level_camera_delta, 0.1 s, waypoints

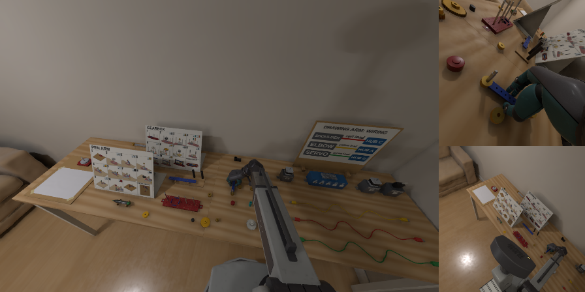R 96 858 542, 0 100 3, -99 0 17, 22, tips 15 29 121, 24 66 123, 6 67 123, -8 31 78, -18 32 70. Base. Camera 872, 0 68 73, 100 0 0

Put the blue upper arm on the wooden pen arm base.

R501500500500500499490t500505500i500494499m500496500r500500498l501500500 B500500500
